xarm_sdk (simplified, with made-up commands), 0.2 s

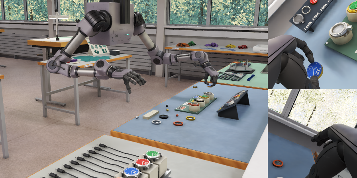R 363 -300 190, 61 13 -78, 79 -16 59, 96, tips 15 -12 123, 26 105 124, 5 106 125, -16 106 122, -40 102 103. L 543 439 66, 0 0 -100, -92 38 0, 18, tips 15 -23 109, 23 -67 110, 5 -45 63, -12 -43 56, -28 -40 51. Base. Camera 1129 -1619 563, -49 83 -24, 86 51 1
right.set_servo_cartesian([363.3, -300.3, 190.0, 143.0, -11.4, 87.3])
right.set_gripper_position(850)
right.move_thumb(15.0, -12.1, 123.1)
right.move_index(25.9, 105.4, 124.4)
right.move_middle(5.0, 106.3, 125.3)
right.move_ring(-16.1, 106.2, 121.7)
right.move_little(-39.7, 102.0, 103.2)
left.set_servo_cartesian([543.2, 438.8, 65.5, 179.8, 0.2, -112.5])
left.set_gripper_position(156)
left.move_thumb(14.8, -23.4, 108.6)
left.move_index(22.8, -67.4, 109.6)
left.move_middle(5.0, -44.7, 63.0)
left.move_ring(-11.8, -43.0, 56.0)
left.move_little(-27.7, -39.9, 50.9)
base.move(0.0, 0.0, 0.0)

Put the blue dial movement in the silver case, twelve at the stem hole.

right.set_servo_cartesian([363.4, -300.2, 190.1, 143.0, -11.5, 87.3])
right.move_thumb(15.0, -12.0, 123.1)
left.set_servo_cartesian([559.1, 381.0, 65.5, 180.2, 0.0, -120.0])
left.set_gripper_position(21)
left.move_thumb(16.3, -28.6, 106.4)
left.move_index(22.7, -62.0, 107.5)
left.move_middle(5.0, -44.8, 63.0)
left.move_ring(-11.6, -42.3, 55.8)
left.move_little(-27.5, -40.0, 50.8)
